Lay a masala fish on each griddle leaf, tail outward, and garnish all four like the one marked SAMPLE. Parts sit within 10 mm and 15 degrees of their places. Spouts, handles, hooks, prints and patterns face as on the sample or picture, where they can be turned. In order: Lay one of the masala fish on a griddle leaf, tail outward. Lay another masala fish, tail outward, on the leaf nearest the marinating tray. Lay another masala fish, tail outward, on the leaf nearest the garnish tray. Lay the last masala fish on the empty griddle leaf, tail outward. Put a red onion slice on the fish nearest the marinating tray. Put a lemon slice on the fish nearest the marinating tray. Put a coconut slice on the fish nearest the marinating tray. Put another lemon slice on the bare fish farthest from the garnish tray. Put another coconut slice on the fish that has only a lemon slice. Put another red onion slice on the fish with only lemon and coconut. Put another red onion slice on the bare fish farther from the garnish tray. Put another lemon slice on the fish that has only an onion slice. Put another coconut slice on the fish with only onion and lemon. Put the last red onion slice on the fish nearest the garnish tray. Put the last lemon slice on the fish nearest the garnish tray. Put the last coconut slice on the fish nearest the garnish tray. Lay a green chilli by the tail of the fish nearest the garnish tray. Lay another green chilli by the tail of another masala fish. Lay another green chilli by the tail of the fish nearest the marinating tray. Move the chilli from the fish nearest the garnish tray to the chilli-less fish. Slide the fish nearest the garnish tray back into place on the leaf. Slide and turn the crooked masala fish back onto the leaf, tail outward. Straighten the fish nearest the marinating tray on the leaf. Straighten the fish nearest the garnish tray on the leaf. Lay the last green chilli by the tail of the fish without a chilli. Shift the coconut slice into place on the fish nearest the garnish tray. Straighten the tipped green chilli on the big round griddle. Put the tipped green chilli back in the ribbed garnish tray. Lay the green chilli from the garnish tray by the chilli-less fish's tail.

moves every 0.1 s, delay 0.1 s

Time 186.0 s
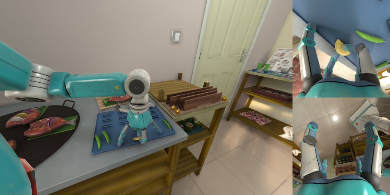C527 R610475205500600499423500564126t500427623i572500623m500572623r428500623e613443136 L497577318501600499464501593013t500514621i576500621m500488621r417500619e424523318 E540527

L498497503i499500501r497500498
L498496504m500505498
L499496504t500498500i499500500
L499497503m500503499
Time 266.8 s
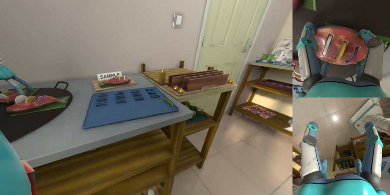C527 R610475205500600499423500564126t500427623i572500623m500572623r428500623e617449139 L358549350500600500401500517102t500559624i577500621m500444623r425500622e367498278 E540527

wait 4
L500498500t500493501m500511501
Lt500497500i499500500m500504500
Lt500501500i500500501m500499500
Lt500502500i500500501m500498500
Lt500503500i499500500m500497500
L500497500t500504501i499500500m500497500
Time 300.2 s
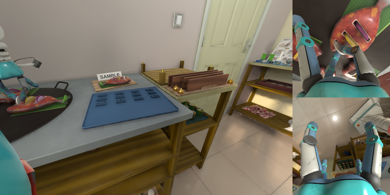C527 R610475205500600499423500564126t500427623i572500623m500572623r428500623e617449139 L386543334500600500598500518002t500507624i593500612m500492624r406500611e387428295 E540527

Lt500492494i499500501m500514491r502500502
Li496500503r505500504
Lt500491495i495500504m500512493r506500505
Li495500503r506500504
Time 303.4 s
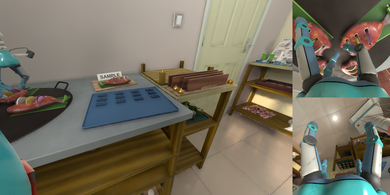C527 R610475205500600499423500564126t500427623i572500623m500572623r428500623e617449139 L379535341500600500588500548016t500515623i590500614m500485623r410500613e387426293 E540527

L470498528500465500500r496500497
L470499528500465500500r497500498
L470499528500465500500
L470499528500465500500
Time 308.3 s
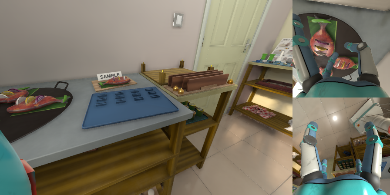C527 R610475205500600499423500564126t500427623i572500623m500572623r428500623e617449139 L325525329500600500403500524022t500518622i595500609m500483622r404500609e387440307 E540527

L527507551500526500500t500494498i496500504m500508497r502500502
L528507551500530500500t500501501i500500499m500499501r498500498
L528508550500531500500t500499500i501500499m500502499r497500498
L526510549500532500500t500502502i504500497m500497503r496500497
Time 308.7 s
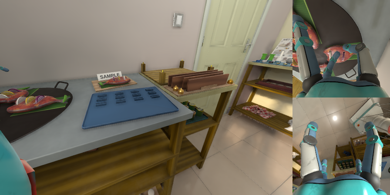C527 R610475205500600499423500564126t500427623i572500623m500572623r428500623e617449139 L336528349500600500416500554014t500514621i593500612m500487620r407500612e387442308 E540527

L524515546500531500500t500499500i502500499m500501500
L517521534500526500500t500496498i497500502m500506497r501500500
L510525520501521500500t500499500i499500500m500501500r499500499
L504522508501515500500t500497499i499500501m500505498r500500499
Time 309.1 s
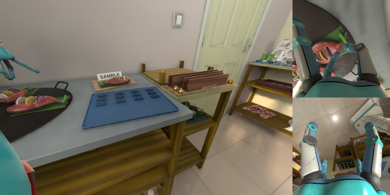C527 R610475205500600499423500564126t500427623i572500623m500572623r428500623e617449139 L347536369500600499448501585015t500515622i595500610m500487622r405500610e383457311 E540527

L500516502500510500500t500502501i503500498m500498502r497500497
L499508500t500502501m500496502
hold
hold
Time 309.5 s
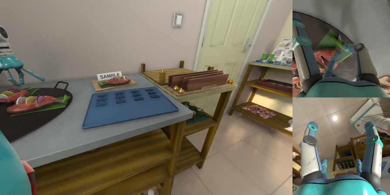C527 R610475205500600499423500564126t500427623i572500623m500572623r428500623e617449139 L348543371500600500463500593013t500514622i596500609m500488622r408500612e383465313 E540527

hold
hold
L500501499
L500503499
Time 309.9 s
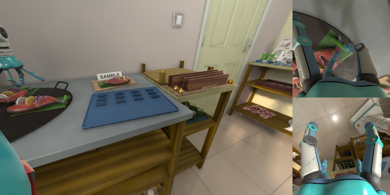C527 R610475205500600499423500564126t500427623i572500623m500572623r428500623e617449139 L348543371500600500462500593018t500515623i596500609m500484623r408500612e383465313 E540527

L500505500
L500505500
L500505500
L500504499
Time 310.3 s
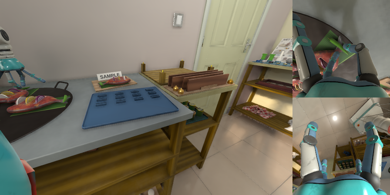C527 R610475205500600499423500564126t500427623i572500623m500572623r428500623e617449139 L348546371500600500462500593018t500515623i596500609m500484623r408500612e383466313 E540527

L500504499
L499503499
L499502500
L500502500
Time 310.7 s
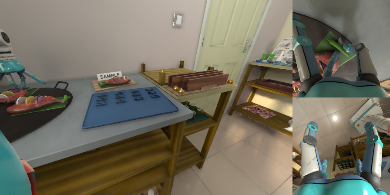C527 R610475205500600499423500564126t500427623i572500623m500572623r428500623e617449139 L348548371500600500462500593018t500515623i596500609m500484623r408500612e383468313 E540527

hold
L500499500
hold
Lm500499501
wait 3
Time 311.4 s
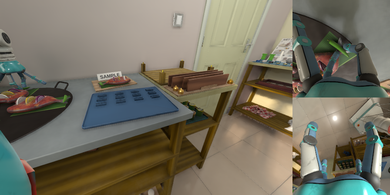C527 R610475205500600499423500564126t500427623i572500623m500572623r428500623e617449139 L348548371500600500462500593017t500516623i596500609m500485623r408500612e383468313 E540527

L500499499501500501500t500497500m500503500
Lt500496500m500505500
Lt500496500
L500499500500501500500t500496500m500505500
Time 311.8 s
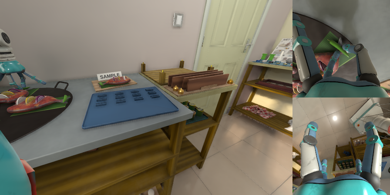C527 R610475205500600499423500564126t500427623i572500623m500572623r428500623e617449139 L348548371499600501462499593012t500513623i596500609m500487623r408500612e383467313 E540527

L500498500t500496500m500505500
L500497500m500501500
L501497502t500498498m500506496
L503498504t500495496i497500502m500511493r499500499
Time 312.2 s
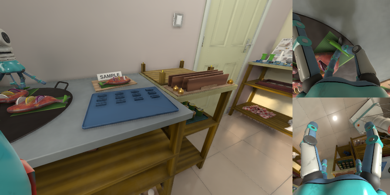C527 R610475205500600499423500564126t500427623i572500623m500572623r428500623e617449139 L348548371499600501463499593007t500510623i596500609m500490624r408500612e383467313 E540527

L503499503t500496497i496500504m500509494r501500500
L502500502t500495498i495500504m500507497r501500501
Li495500504m500504498r501500500
L500501500i495500504r499500500
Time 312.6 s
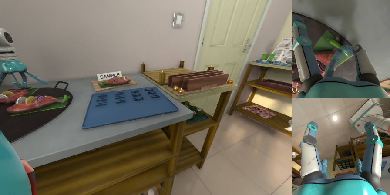C527 R610475205500600499423500564126t500427623i572500623m500572623r428500623e617449139 L349548372499600501463499593002t500509622i592500612m500493621r411500614e383467314 E540527

L500501500i496500503m500505498
Li497500502r503500502
hold
hold
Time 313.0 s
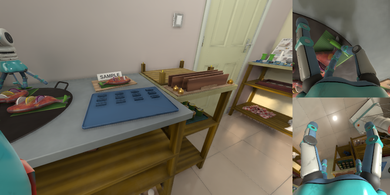C527 R610475205500600499423500564126t500427623i572500623m500572623r428500623e617449139 L349548373499600501463499593002t500508622i587500616m500493622r411500615e383468314 E540527

Lt500498499m500503499r501500500
L500499500t500499500i501500500m500499500r498500498
Lt500502500m500498500r497500498
L499498499t500503500m500497500
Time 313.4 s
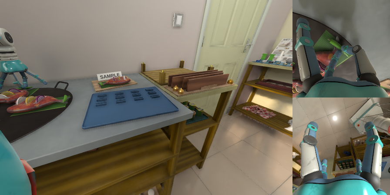C527 R610475205500600499423500564126t500427623i572500623m500572623r428500623e617449139 L349548373499600501463499593003t500509622i588500615m500492622r413500615e383467314 E540527

L499494499t500504500m500496500
L500489500t500505500i502500498m500494500r498500499
L501486500i504500496m500494501r496500497
L500487500t500503501i505500496r495500496
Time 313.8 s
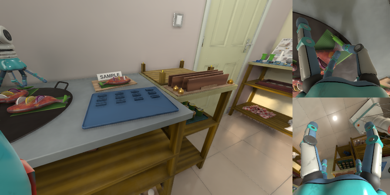C527 R610475205500600499423500564126t500427623i572500623m500572623r428500623e617449139 L349545373499600501463499593012t500513622i588500615m500488622r409500613e383466313 E540527

L500492499i507500495m500497501
Lr497500497
Lt500501500i503500497r497500497
Lr497500497
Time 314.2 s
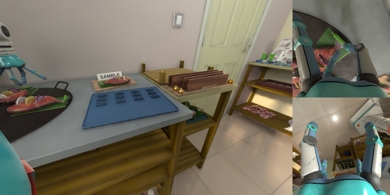C527 R610475205500600499423500564126t500427623i572500623m500572623r428500623e617449139 L349542372499600501463499593018t500516623i595500610m500485623r407500611e383463313 E540527

L499497500t500504500i503500498m500496500
L499490500500499499500t500512500m500487500
L500482499t500520500m500479500
L497473494500498500500t500522500i501500499m500477500
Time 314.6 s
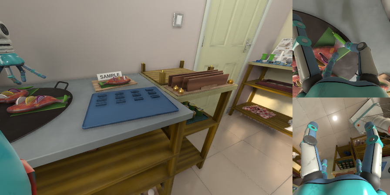C527 R610475205500600499423500564126t500427623i572500623m500572623r428500623e617449139 L349540372500600501462500593031t500523623i595500609m500479623r407500611e383462313 E540527

L493468486499496500500
L485475470499491500500
L476484456500486500500
L471489448500483500500
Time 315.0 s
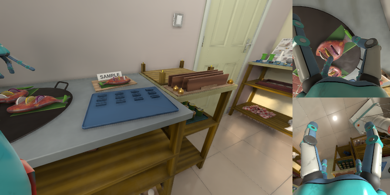C527 R610475205500600499423500564126t500427623i572500623m500572623r428500623e617449139 L344529363500600500453500588069t500541623i596500609m500459623r407500611e385450310 E540527

L471492446500482499500
L471493446500482499500
L470493446500482500500
L470493446500482500500
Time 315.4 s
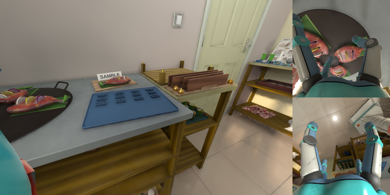C527 R610475205500600499423500564126t500427623i572500623m500572623r428500623e617449139 L331525339500600500431500572070t500542623i596500609m500458623r407500611e388439308 E540527

L470493446500483500500
L470494445500483500500
L470494445500482500500
L471494446500482500500
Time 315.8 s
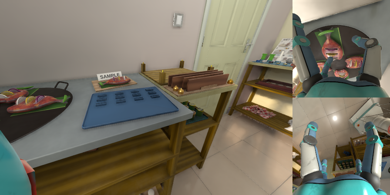C527 R610475205500600499423500564126t500427623i572500623m500572623r428500623e617449139 L316522311500600500412500547070t500542623i596500609m500458623r407500611e384443305 E540527

L472494449500484500500
L476495457500486500500
L481495466500489500500
L486496476499492500500
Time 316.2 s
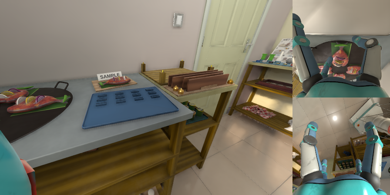C527 R610475205500600499423500564126t500427623i572500623m500572623r428500623e617449139 L306520292500600500404500527070t500542623i596500609m500458623r407500611e377454302 E540527

L491498485499495500500
L496499493500497500500
hold
L500499500
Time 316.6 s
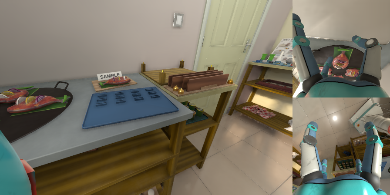C527 R610475205500600499423500564126t500427623i572500623m500572623r428500623e617449139 L303519288500600500402500522070t500542623i596500609m500458623r407500611e374457300 E540527

hold
L501499501t500496500m500504500
L504500507502501500500t500488500m500512500
L508502516503501501500t500488500
L512503525504500502500t500488500m500512500
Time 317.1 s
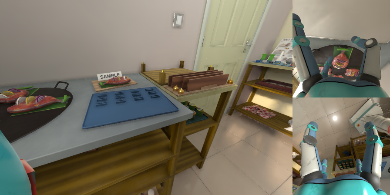C527 R610475205500600499423500564126t500427623i572500623m500572623r428500623e617449139 L304519289500600501403500523063t500538623i596500609m500461623r407500611e375456301 E540527

L517504533504500502500t500487500m500512500
L521505541503500501500t500488500m500512500
L524506549503500501500m500512500
L526507553504499502500t500494500m500505500
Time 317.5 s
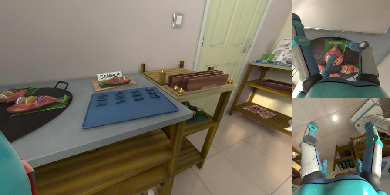C527 R610475205500600499423500564126t500427623i572500623m500572623r428500623e617449139 L312522306497600507403496523030t500520623i596500609m500477623r407500611e383443305 E540527

L527507554504500502500m500505500e515484507
L527507553504501501500t500496498m500505498r497500498e512490507
L526507552503503501500t500499500m500503500
L527507554503514503500r497500497
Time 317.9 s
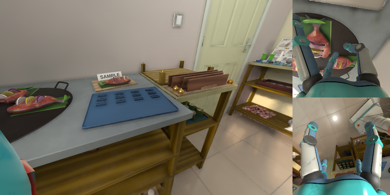C527 R610475205500600499423500564126t500427623i572500623m500572623r428500623e617449139 L323526327495599512403492523020t500516623i596500609m500483623r406500611e388438307 E540527

L527508553503526506500
L527508553502531507500r499500499
L526508553501531507500
L525510553501531508500
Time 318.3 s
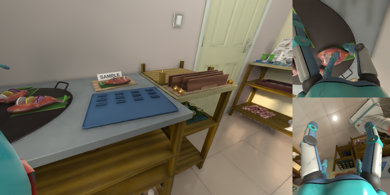C527 R610475205500600499423500564126t500427623i572500623m500572623r428500623e617449139 L335530351493598518416484553018t500516623i596500609m500484623r404500608e390438309 E540527

L524514550501530508500
L518517541500526506500
L510518530500520505500
L504517517500514503500
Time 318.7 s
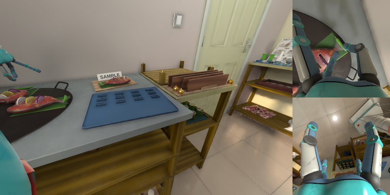C527 R610475205500600499423500564126t500427623i572500623m500572623r428500623e617449139 L345536373491597522450477583018t500516623i596500609m500484623r404500608e386448311 E540527

L500513508500509502500
L499507503
L500502500500501501500
L500499499
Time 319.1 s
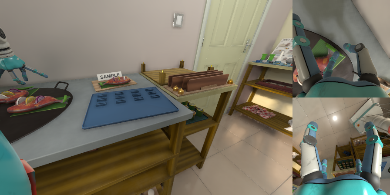C527 R610475205500600499423500564126t500427623i572500623m500572623r428500623e617449139 L346543378491597523463476590018t500516623i596500609m500484623r404500608e383456311 E540527

hold
hold
hold
L499500499
L498502499
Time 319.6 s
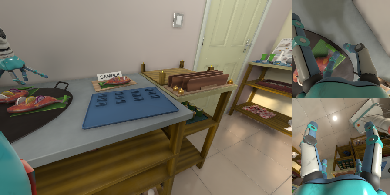C527 R610475205500600499423500564126t500427623i572500623m500572623r428500623e617449139 L346543378491597523464475590018t500516623i596500609m500484623r404500608e383456311 E540527

L497503500
L498503500
L500503500
L500502500
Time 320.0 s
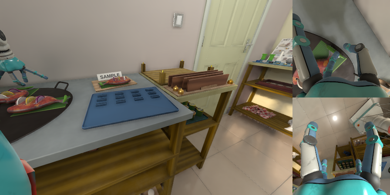C527 R610475205500600499423500564126t500427623i572500623m500572623r428500623e617449139 L345545378491597523464475590018t500516623i596500609m500484623r404500608e382458311 E540527

L500501500
L500500499
hold
hold
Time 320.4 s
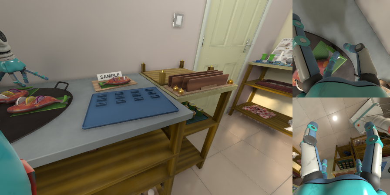C527 R610475205500600499423500564126t500427623i572500623m500572623r428500623e617449139 L345545378491597523464475590018t500516623i596500609m500484623r404500608e382459310 E540527

hold
L500500500
L500501500
hold
L501499498
L501499496
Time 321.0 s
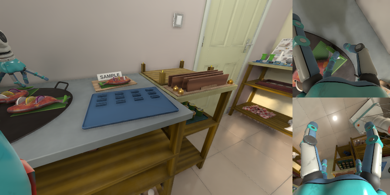C527 R610475205500600499423500564126t500427623i572500623m500572623r428500623e617449139 L345546378491597523464475590018t500516623i596500609m500484623r404500608e382459310 E540527

L501499495499500500500
L502499495
L502499496
L501499496
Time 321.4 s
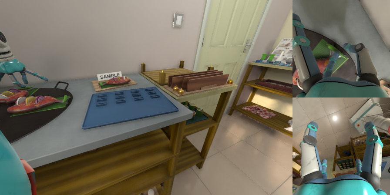C527 R610475205500600499423500564126t500427623i572500623m500572623r428500623e617449139 L346546376491597522464476590018t500516623i596500609m500485623r404500608e382457310 E540527

L501499496
L500500497m500499500
hold
L500499499
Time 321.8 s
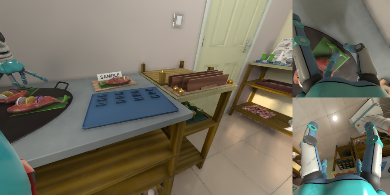C527 R610475205500600499423500564126t500427623i572500623m500572623r428500623e617449139 L346546375491597522464476590017t500516623i596500609m500485623r404500608e383455310 E540527

hold
L500499500
hold
Lm500498501
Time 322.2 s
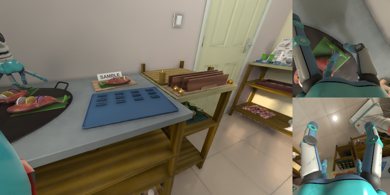C527 R610475205500600499423500564126t500427623i572500623m500572623r428500623e617449139 L346546375491597522464476590018t500516623i596500609m500485623r404500608e383455310 E540527

hold
hold
L500498500
L501497500m500498501
